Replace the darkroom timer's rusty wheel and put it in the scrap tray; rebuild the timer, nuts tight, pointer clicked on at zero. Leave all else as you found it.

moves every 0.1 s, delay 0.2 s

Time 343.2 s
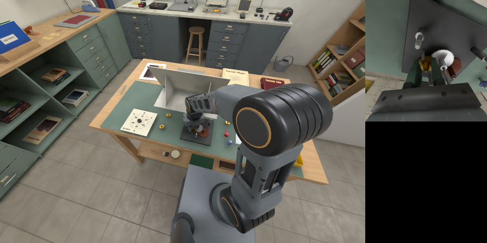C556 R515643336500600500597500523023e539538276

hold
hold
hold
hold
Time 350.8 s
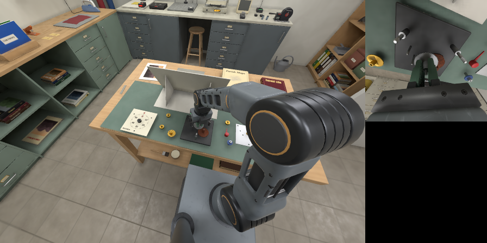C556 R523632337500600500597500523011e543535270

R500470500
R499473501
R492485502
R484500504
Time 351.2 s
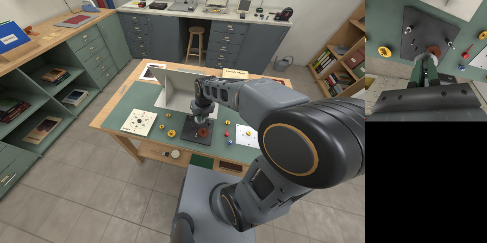C555 R523619338500600500597500523011e545533264

R473516507
R465526510
R461531511
R460532511
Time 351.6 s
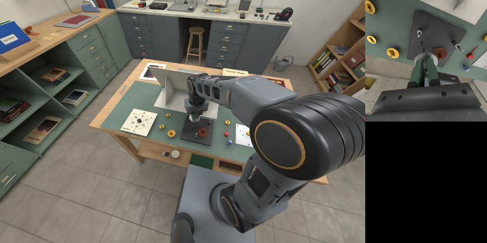C556 R512624340501600499597500523011e541536271

R461533510
R463533510
R470529508
R479523506
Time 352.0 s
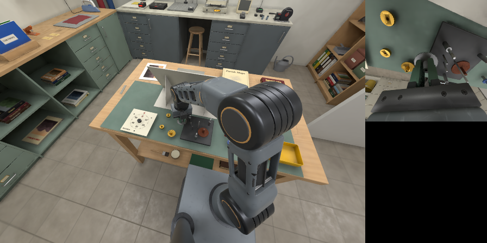C556 R496638345501600499597499523011e531542283

R489517503
R496512501
R500506500
hold
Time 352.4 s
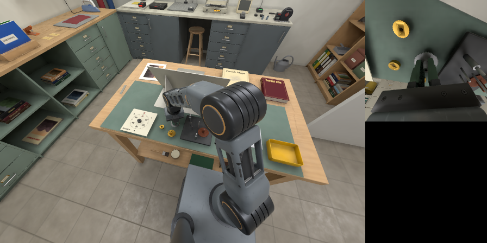C556 R490646346500600500597500523011e526547288

hold
hold
R500501500500500500512
hold
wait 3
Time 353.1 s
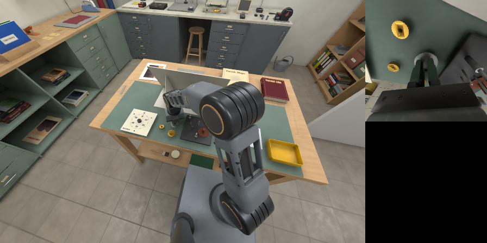C555 R490646346500600500597500523012e526547288

hold
R500494500
R501483500
R505473495
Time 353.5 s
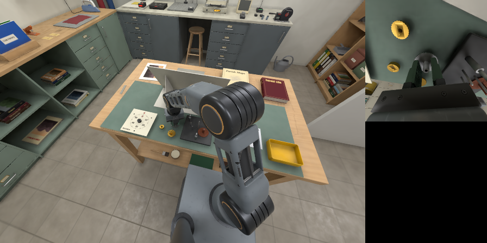C556 R490646346500600500597500523023e526546288

R512466485
R521465476
R530469471
R538476472
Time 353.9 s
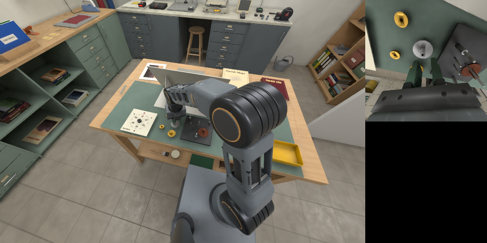C555 R495633341500600500597500523023e532540278

R545481476
R550490483
R552500491
R548513498
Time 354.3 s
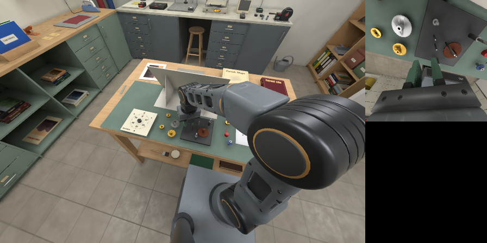C555 R513625331499600500597500523023e543533263

R538526502
R524531504
R511526503
R504516500
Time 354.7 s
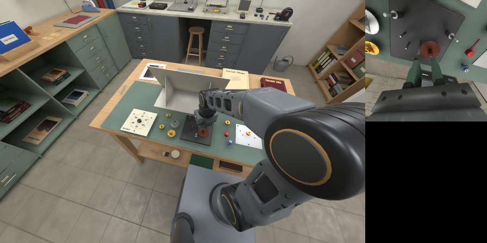C556 R529633331499600500597501523023e546534265

R501507499
R500502500
hold
hold
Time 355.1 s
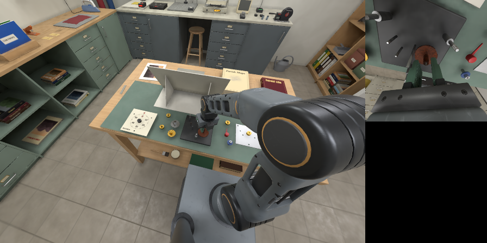C556 R530638331500600500597500523023e545534267

hold
R500506500
R501512500
R501513500
R500509500
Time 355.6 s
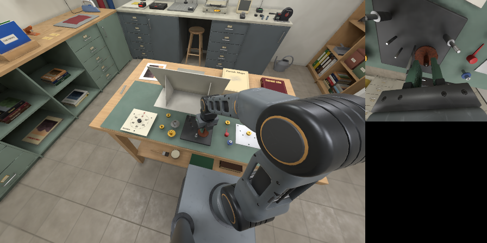C555 R530639331500600500597500523023e545534268

R500505500
R500502500
hold
R500500500500500500477
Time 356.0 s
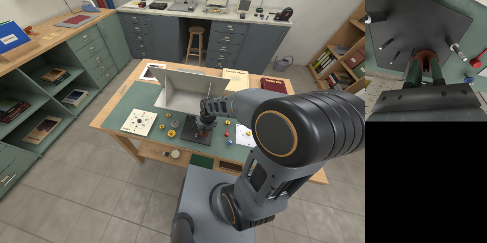C555 R530643331500600500597500523023e544535271

hold
hold
R500499500
hold
hold
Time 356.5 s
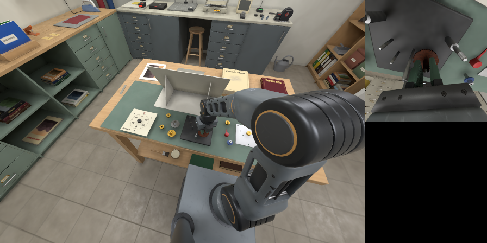C556 R530643331500600500597500523012e544535271

hold
hold
R500490500
R500479500
R500471500
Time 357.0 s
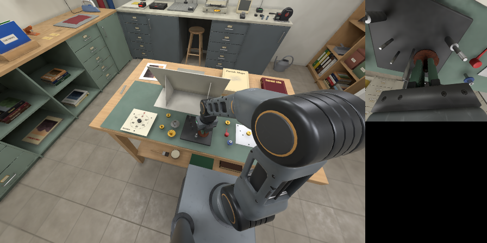C556 R530641331500600500597500523011e545535270

R500469500
R502472500
R505478499
R518488495
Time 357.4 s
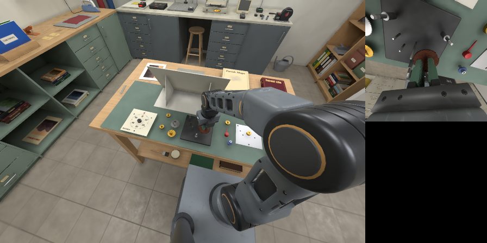C555 R530629331500600500597500523011e547533262

R532497490
R544501487
R549502485
R551503484
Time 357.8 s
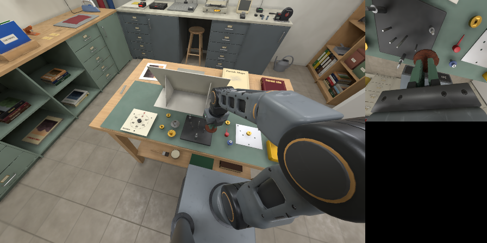C555 R542626328499600500597501523011e549532256

R552504484
R552505485
R551505485
R552505484
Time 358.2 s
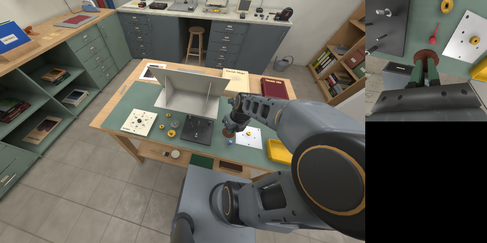C556 R564628321499600500597501523011e550532252

R552505484
R552505485
R551505485
R552505485
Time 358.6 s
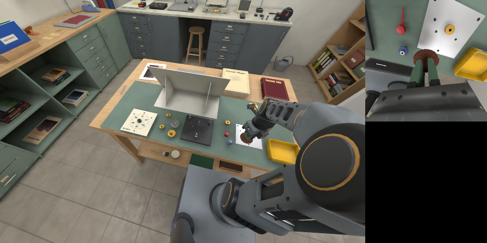C556 R586630315499600500597501523011e553532254

R552505485
R552506484
R551506484
R550505485
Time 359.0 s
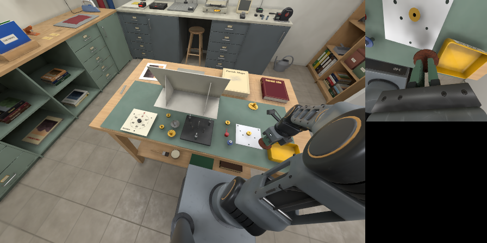C556 R608633308499600500597501523011e560533259

R546505487
R535504490
R524503493
R513501497
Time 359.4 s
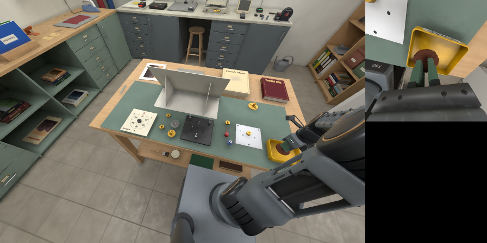C556 R626635303499600500597500523011e570536263

hold
hold
hold
R500508500
R500516500
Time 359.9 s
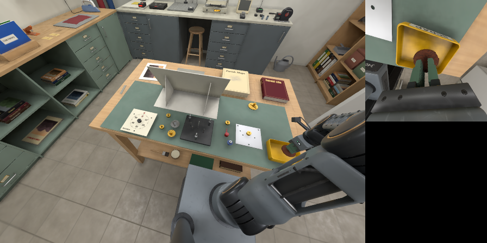C556 R630635302500600500597500523011e572537263

R500520500
R500519500
R499515500
R500510500
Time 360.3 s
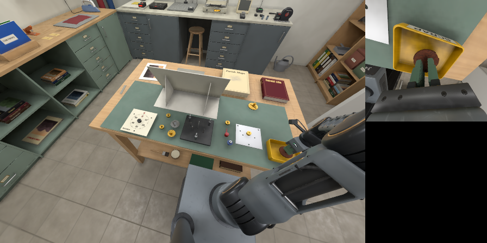C556 R630642302500600500597500523011e576538266

hold
R500501500
hold
hold
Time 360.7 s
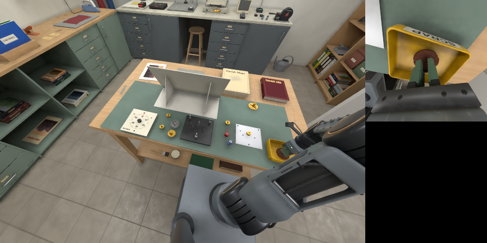C556 R630645302500600500597500523011e577539267

R500500500
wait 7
R500500500500500500511
hold
hold
hold
hold
hold
R500498500
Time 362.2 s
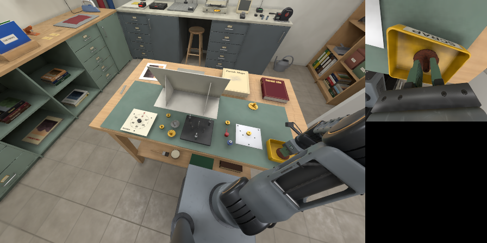C556 R630645302500600500597500523022e577539267

R500491500
R500484502500500500509
R499483509
R497486519
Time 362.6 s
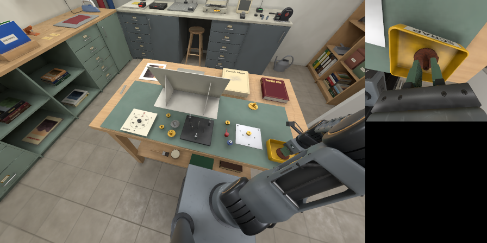C555 R630642302500600500597500523031e575538266

R496488534
R494490545
R493492551
R493494552
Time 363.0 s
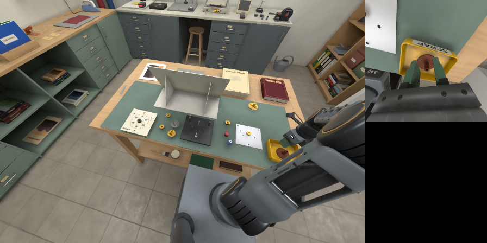C555 R628636315500600500597500523031e575539270

R493495552
R493496552
R493497552
R494499553
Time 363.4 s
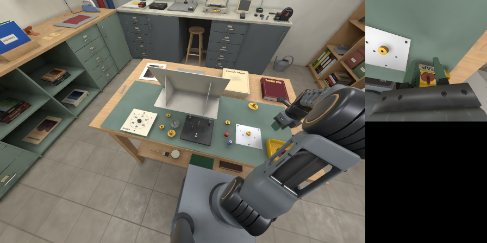C556 R625634337500600500597500523031e577544280

R494500552
R493501552
R493503552
R493506551
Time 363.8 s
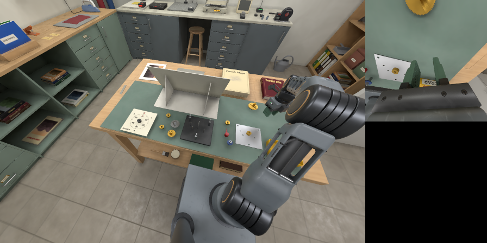C555 R622633360500600500597500523031e579553294

R494509547
R495512540
R498515525
R499514512
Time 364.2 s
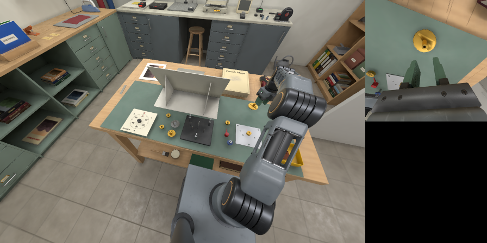C556 R619637380500600499597500524031e581568307

R500508504
hold
hold
R500501499
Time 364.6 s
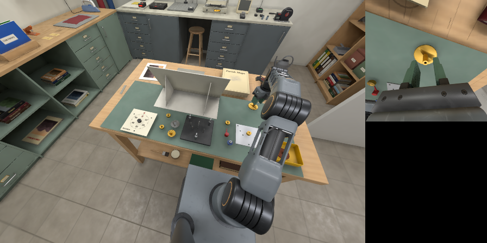C556 R618641383500600500597500523031e581572309

R500506499
R499510500
R499512500
R499510500
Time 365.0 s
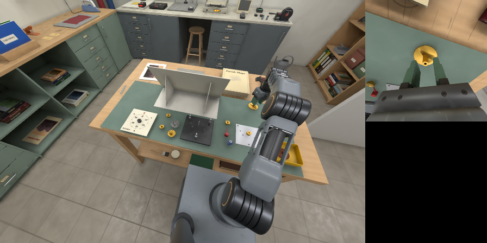C556 R618643383500600500597500523031e581572310

R500506499
hold
R500500500
R500500500500500500468
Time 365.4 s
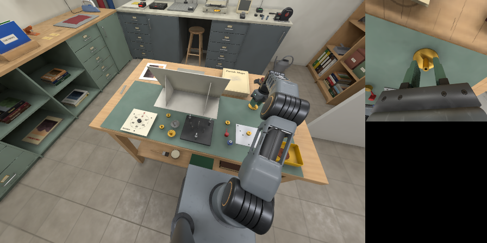C556 R618646383500600500597500523031e582573310

hold
hold
hold
hold
hold
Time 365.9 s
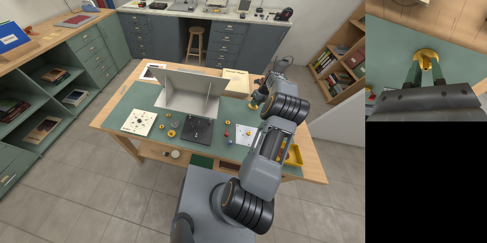C556 R618646383500600500597500523015e582573310

hold
hold
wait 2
R497495495
R493489489
